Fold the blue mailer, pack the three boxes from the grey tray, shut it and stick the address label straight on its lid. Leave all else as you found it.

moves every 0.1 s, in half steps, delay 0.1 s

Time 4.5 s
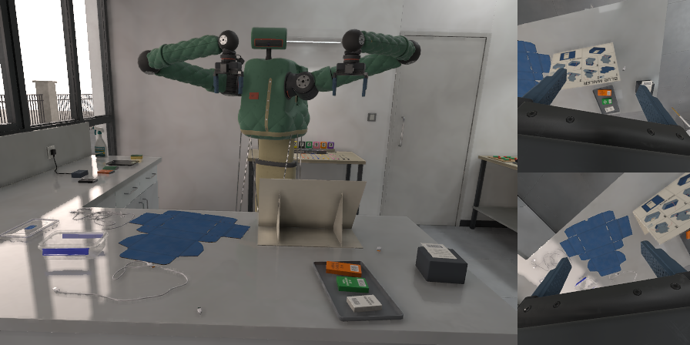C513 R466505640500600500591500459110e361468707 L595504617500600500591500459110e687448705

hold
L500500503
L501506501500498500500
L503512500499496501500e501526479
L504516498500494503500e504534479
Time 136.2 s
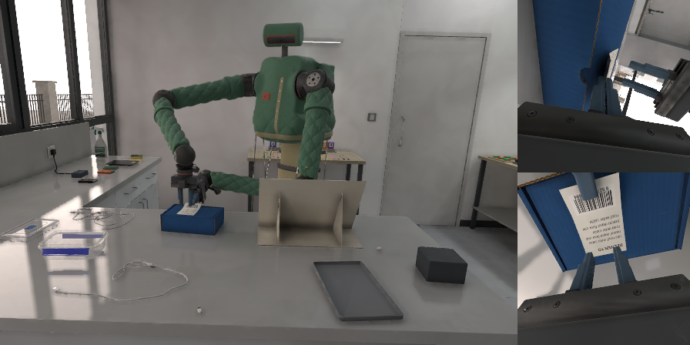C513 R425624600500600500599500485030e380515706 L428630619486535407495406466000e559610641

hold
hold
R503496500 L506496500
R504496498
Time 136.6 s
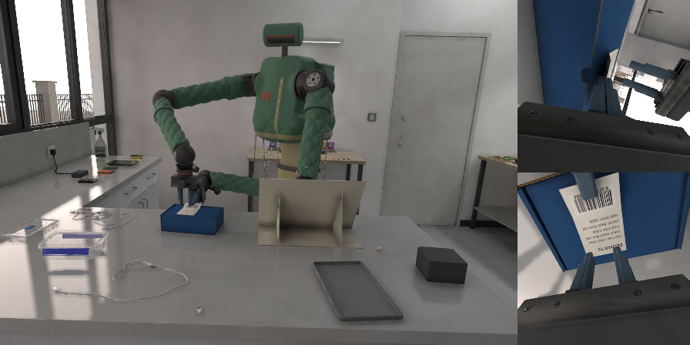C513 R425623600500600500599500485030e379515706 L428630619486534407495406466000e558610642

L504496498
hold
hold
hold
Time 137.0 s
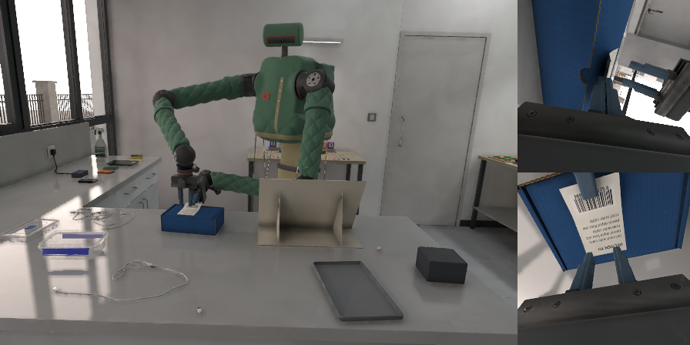C513 R425623599500600500599500485030e380515706 L428629619486534407495406466000e559610641

R501514501
R500530503
R502538504
R501536501
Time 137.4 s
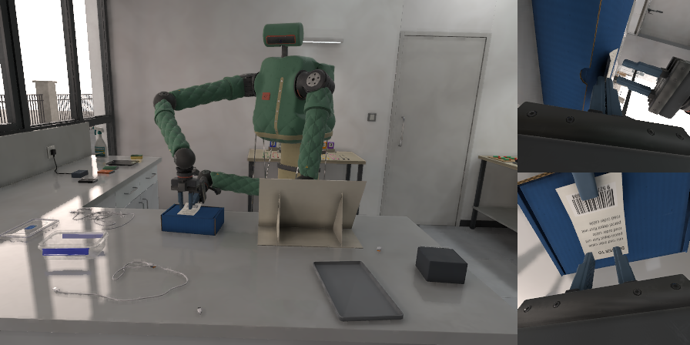C513 R425628599500600500599500485030e380518706 L428629619486534407495406466000e559610641

R503528500
R503518500e515518487 L501496501500500500512
R503510500 L503496503499500501500
R503510503 L502496504497500500500
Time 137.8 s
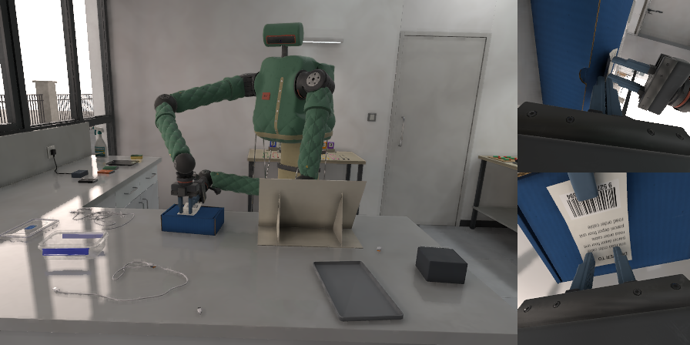C513 R425632599500600499599500485030e382521705 L428629618486534407495406466000e559610641

L502496504497500500500e490496493
L502494504497500500500
L503494511496500502500
L505494524
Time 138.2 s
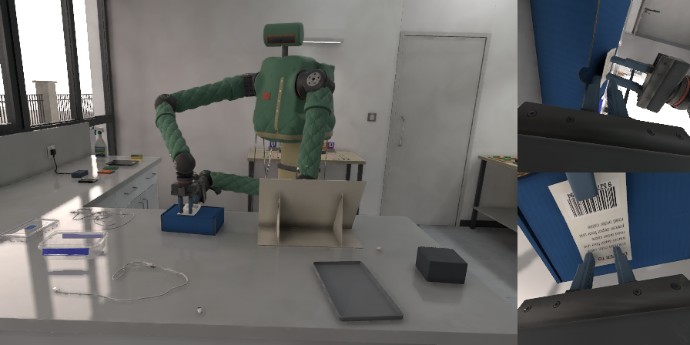C513 R425632599500600499599500485030e382521705 L428629619486532406495405469012e558609640

L510490539
R503506503 L519484547500500500540
R504494507 L540472543503500500540
R506484517 L561456532506500500540e544514514
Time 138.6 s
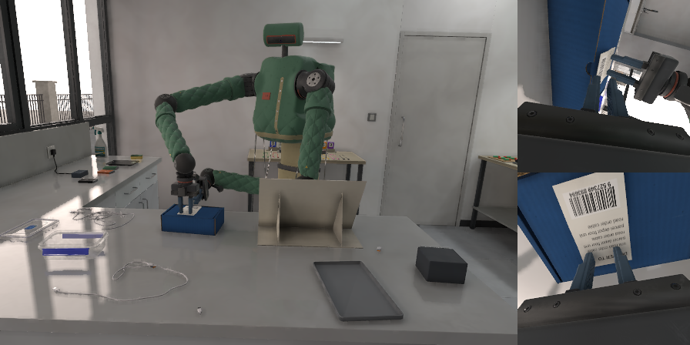C513 R425632599500600499599500485030e382521705 L431627628485531406495405469012e559611643

R510480534 L576444524507500498540e567530546
R510484548 L584438524507500498521e576542582
R507500545 L590434521507500498500e577538585
R505512530 L588436520507498498500e566530581
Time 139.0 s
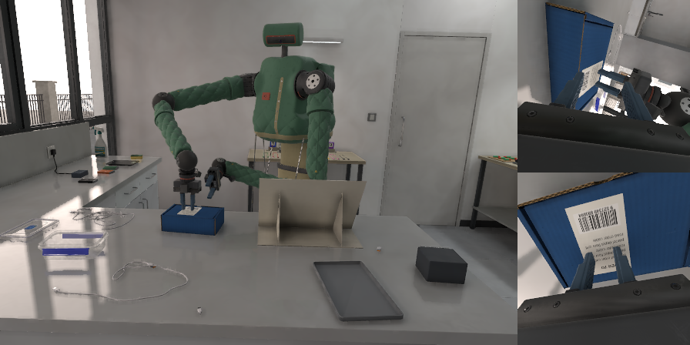C513 R426630606500600499599500485030e378519709 L446616632485537408494407463060e573617652

R502520513 L581442516507498498500e558522570
R501520501 L567450513506500500500e545518569
L546468507503500500500e526512546
R501506501 L524486503e508506518
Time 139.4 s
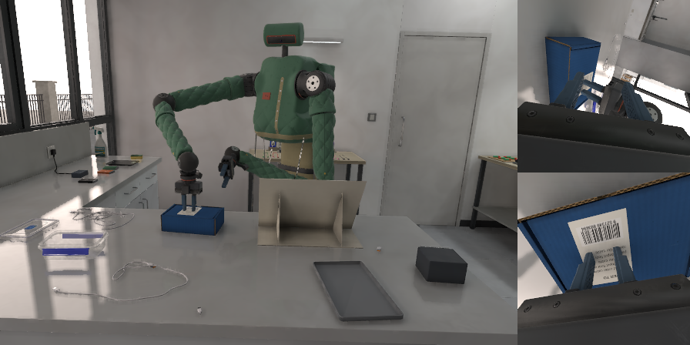C513 R426632609500600499599500485030e378520711 L462604636485542411494409458060e587622668

R502496504 L508494500e496502502
R502484513 Le493500499
R505478530
R509480546
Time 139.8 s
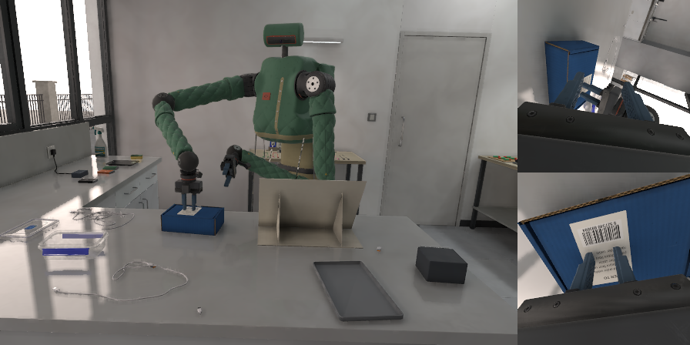C513 R426631610500600500599500485030e377520711 L463604635486542410494409458060e589623671

R510496548
R505510532e496506510
R505520515
R503520503
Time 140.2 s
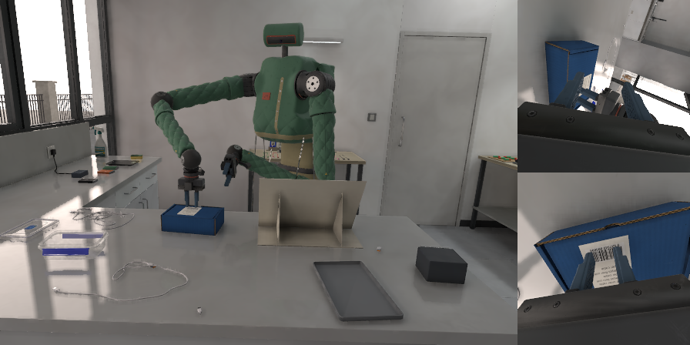C513 R428631618500600499599500485030e373518716 L464603636486542410494409459060e589623671

R503516500
hold
hold
hold
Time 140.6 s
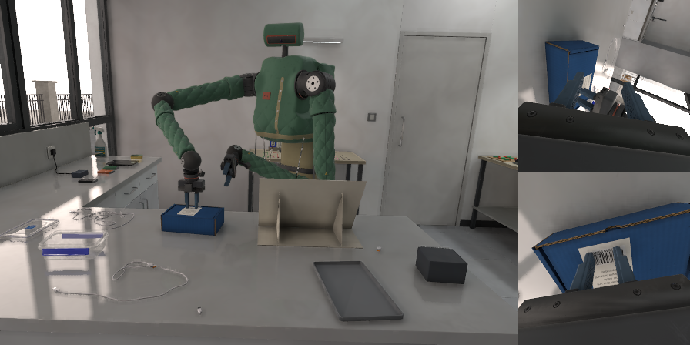C513 R428633618500600499599500485030e374519716 L464603636486542410494409459060e589623671

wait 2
R501492501
R500470503501500501540
R493436504500500500540e489466506
R482412511500500500540e479450519
